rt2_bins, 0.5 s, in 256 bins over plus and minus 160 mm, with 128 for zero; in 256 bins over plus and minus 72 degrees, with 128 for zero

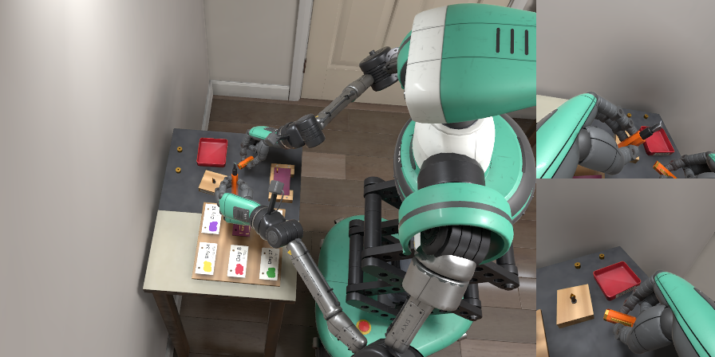R 481 -109 753, 35 34 -87, 68 -73 -1, 4, tips 15 34 124, 16 60 125, 7 45 63, -10 43 56, -22 42 51. L 499 3 820, 15 -86 -49, -99 -17 -2, 9, tips 16 -33 125, 25 -57 126, 7 -57 126, -10 -42 57, -20 -38 54. Base. Camera 381 687 1988, 3 -52 -85, -99 -11 4

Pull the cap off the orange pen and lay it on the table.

0 129 128 102 128 127 128 255 128 128 128 128 128 128 128 128 128 128 128 128 128 128 128 127 127 128 125 129 128 255 128 128 128 128 128 128 128 128 128 128 128 128 128 128 128 128 128 128
